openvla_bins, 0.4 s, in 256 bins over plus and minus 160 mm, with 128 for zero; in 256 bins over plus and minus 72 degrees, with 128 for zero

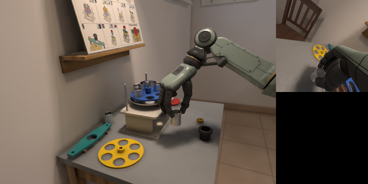R 137 67 644, 5 94 33, -95 15 -28, 28, tips 20 32 148, 31 79 150, 8 79 149, -14 50 69. Camera 397, -6 -94 -32

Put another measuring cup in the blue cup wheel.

93 65 131 127 118 125 29 128 128 128 128 128 128 128 128 128 128 129 127
